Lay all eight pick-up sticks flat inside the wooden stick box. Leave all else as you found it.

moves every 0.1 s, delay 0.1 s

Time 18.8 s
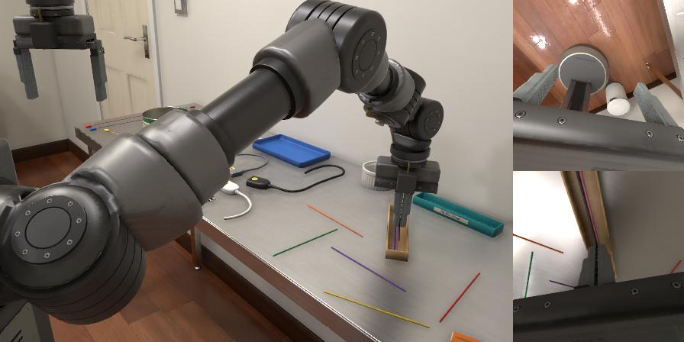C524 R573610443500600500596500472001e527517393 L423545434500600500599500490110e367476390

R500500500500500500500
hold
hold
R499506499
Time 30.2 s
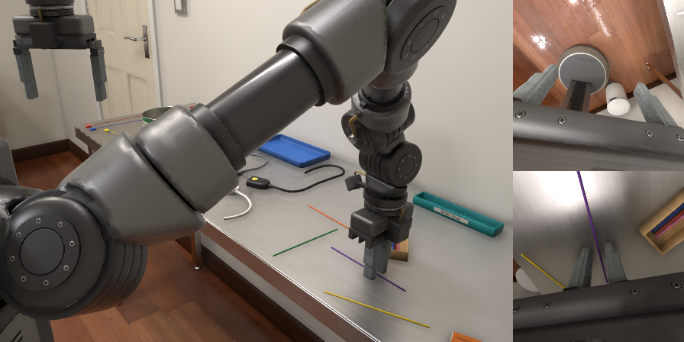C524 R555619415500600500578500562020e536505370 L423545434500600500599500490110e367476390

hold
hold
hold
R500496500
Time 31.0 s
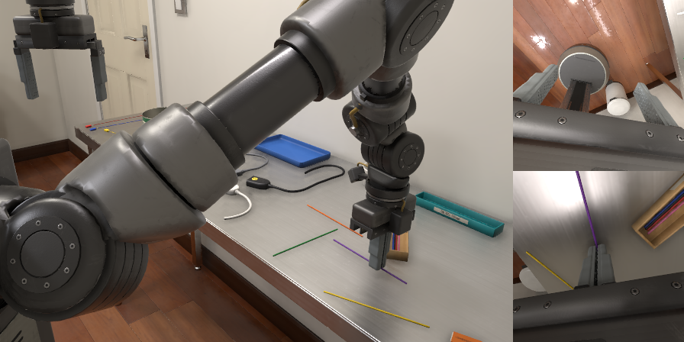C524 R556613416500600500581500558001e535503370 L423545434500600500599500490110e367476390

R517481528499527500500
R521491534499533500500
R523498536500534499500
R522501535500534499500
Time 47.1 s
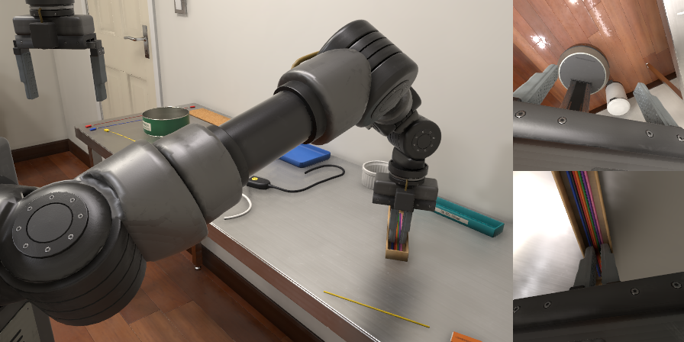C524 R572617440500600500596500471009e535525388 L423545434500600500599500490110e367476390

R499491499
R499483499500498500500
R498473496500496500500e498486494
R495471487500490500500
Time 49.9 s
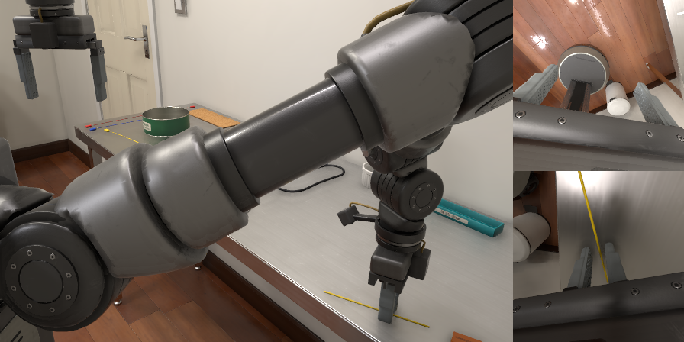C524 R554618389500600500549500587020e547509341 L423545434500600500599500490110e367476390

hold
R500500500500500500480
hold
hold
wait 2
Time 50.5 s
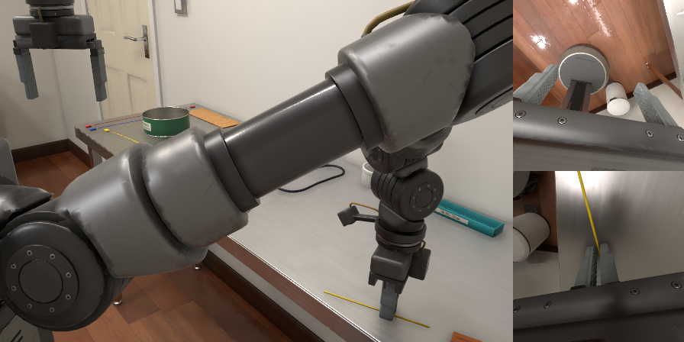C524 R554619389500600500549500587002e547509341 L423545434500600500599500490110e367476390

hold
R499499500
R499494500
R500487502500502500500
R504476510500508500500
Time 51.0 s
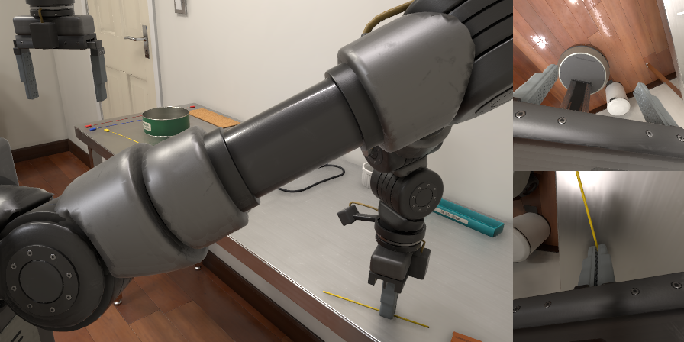C524 R554618389500600500549500587001e547509341 L423545434500600500599500490110e367476390

R507468521500515500500
R512472535500524500500
R516481545500532500500
R518492550500535500500
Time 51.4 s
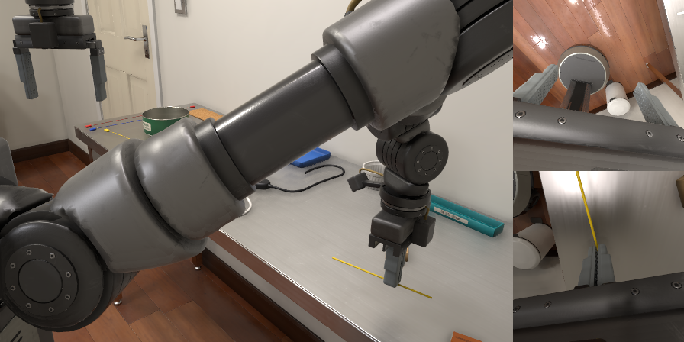C524 R556607397500600500566500575001e543504345 L423545433500600500599500490110e367476390

R518498552500537500500
R518500551500537499500
R518500551501537499500
R519500552501536499500
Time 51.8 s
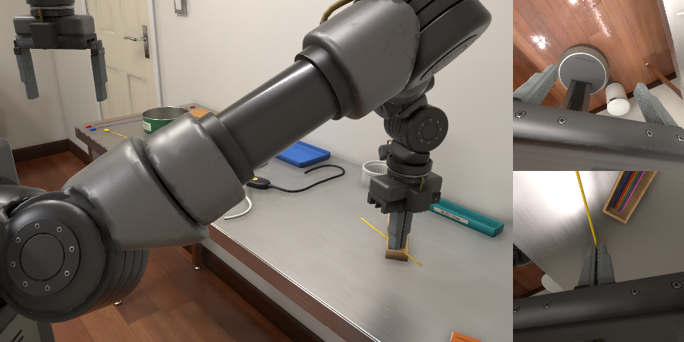C524 R565605421499600499597501525001e539510371 L423545434500600500599500490110e367476390

R518502549501535499500
R515508542501530499500
R511513532500523499500
R507512518500513499500
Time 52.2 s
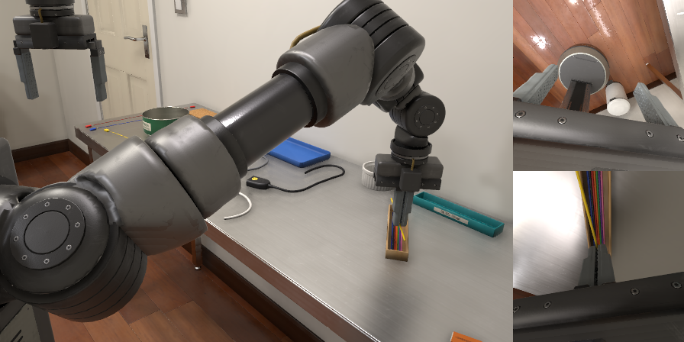C524 R571606438499600499599501483001e534519386 L423545434500600500599500490110e367476390

R503508507
R501503501501501500500
hold
R500500499
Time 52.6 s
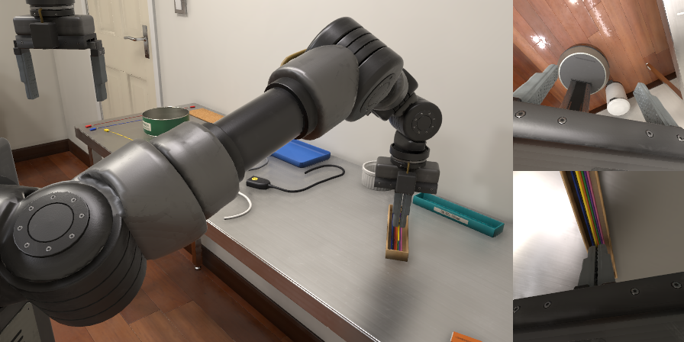C524 R572610443500600499596500472001e532525392 L423545434500600500599500490110e367476390

hold
hold
R500505500
R500511500
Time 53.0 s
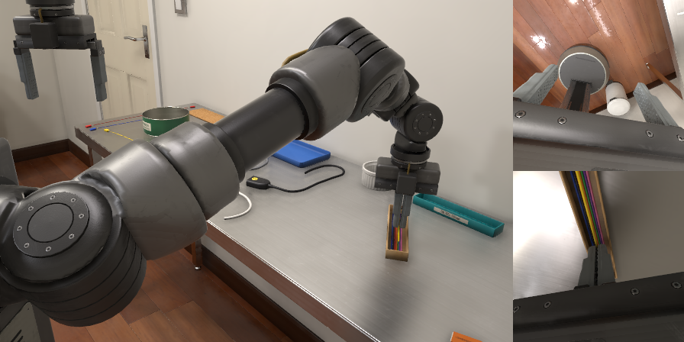C524 R572610443499600500596500471001e532525392 L423545434500600500599500490110e367476390

R500514500
R500514500
R499510500
R499506500
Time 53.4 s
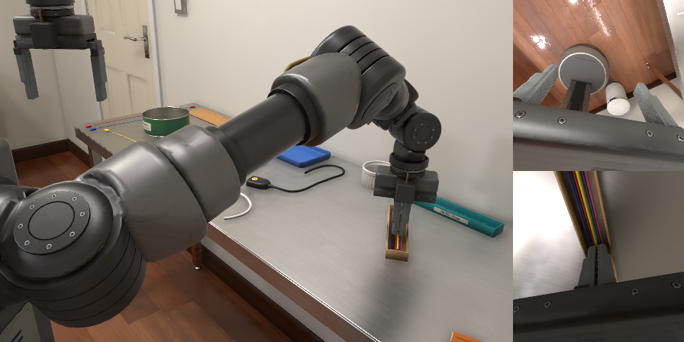C524 R573616443499600499596500472001e533528392 L423545434500600500599500490110e367476390

hold
hold
hold
hold
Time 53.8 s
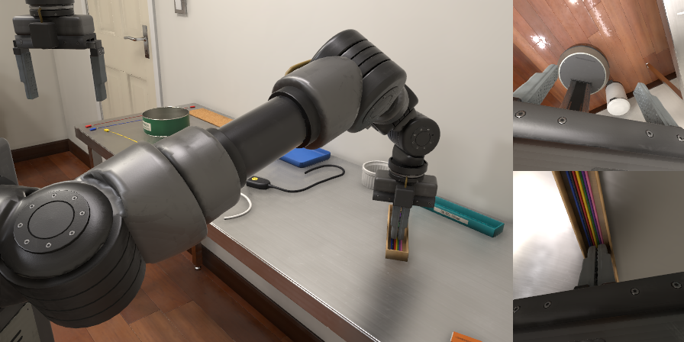C524 R572617443499600500596500472001e533528392 L423545434500600500599500490110e367476390

R500500500500500500510
R500500500500500500508
hold
hold
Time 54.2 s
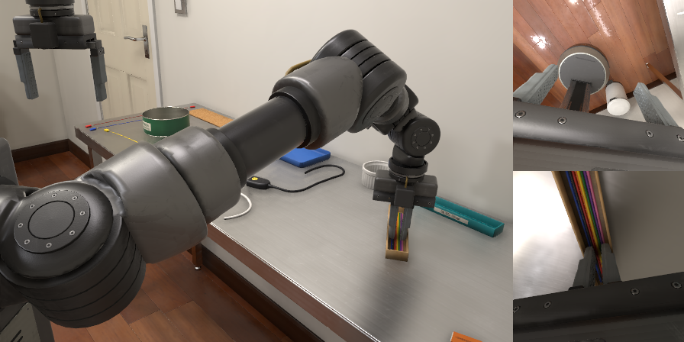C524 R572617443499600500596500472011e533528392 L423545434500600500599500490110e367476390

hold
R500496500
R500491500
R500485500
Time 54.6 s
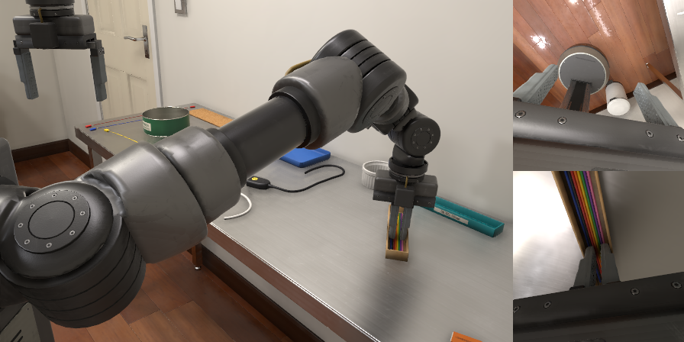C524 R573616443499600500596500472009e533528392 L423545434500600500599500490110e367476390

R499482500
R499487500
hold
R500499500
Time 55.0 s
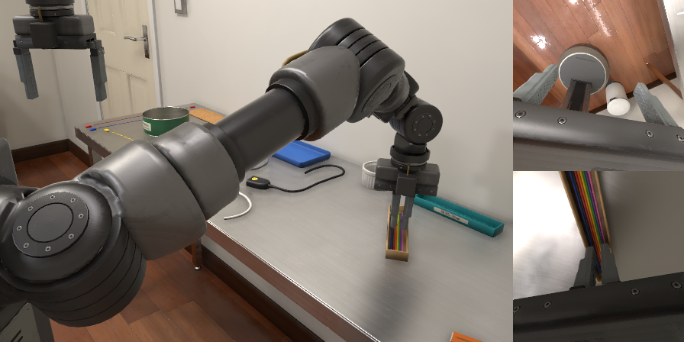C524 R572610443500600500596500472009e532525392 L423545434500600500599500490110e367476390

hold
hold
hold
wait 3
R500494502500500500540
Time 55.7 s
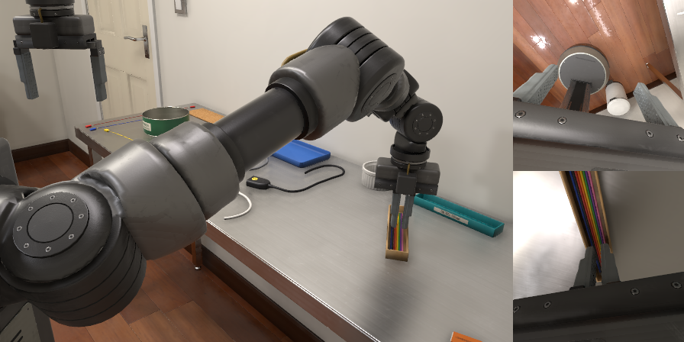C524 R572610443499600500596500472009e532524392 L423545434500600500599500490110e367476390

R501485504500500500540
R502470509500500500540
R504459512500500500540
R503457511500500500540e482497517
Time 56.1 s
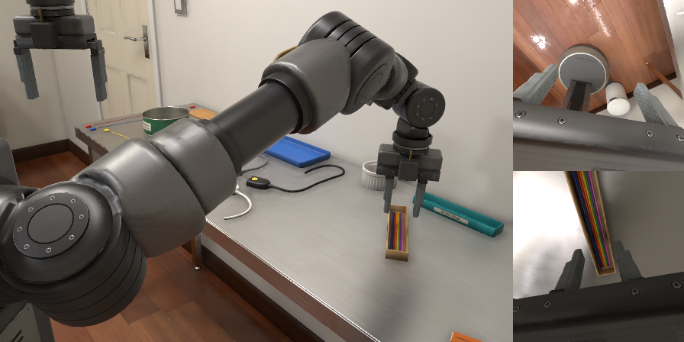C524 R573602446499600500596501472050e530523394 L423545434500600500599500490110e367476390

R502462507500500500540e485495512
R500478503500500500538
R500492500
hold
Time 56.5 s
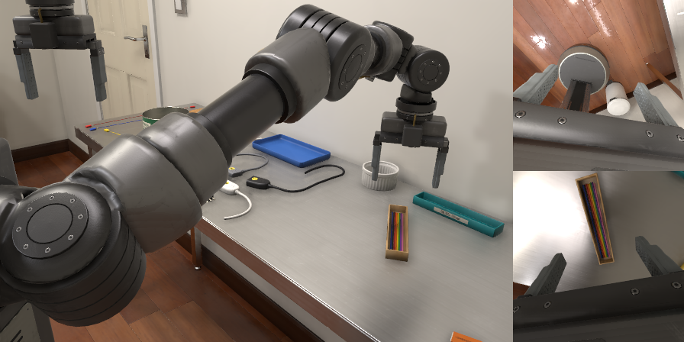C524 R574589448499600500596501472108e524520398 L423545434500600500599500490110e367476390

R500500500
hold
hold
hold
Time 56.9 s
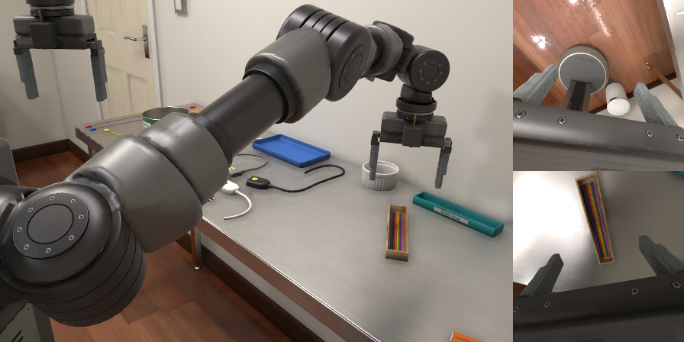C524 R574589448499600500596501472110e524520398 L423545434500600500599500490110e367476390

hold
hold
R500500500
hold
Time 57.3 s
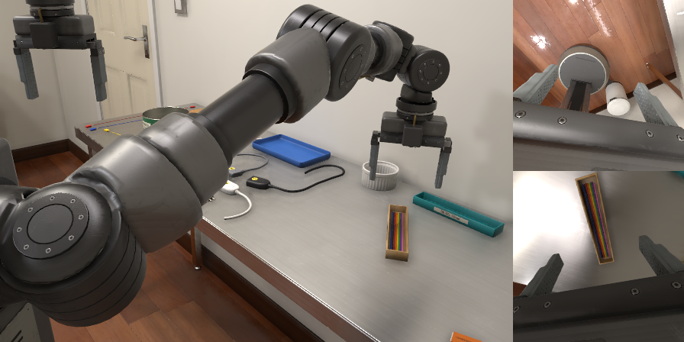C524 R574589448499600500596501472110e524520398 L423545434500600500599500490110e367476390

hold
hold
hold
hold
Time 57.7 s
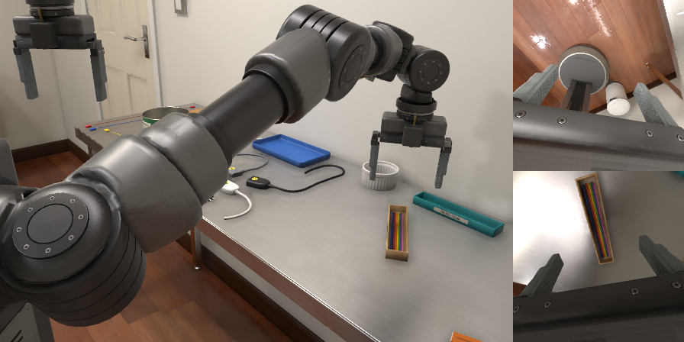C524 R574589448499600500596501472110e524520398 L423545434500600500599500490110e367476390

done
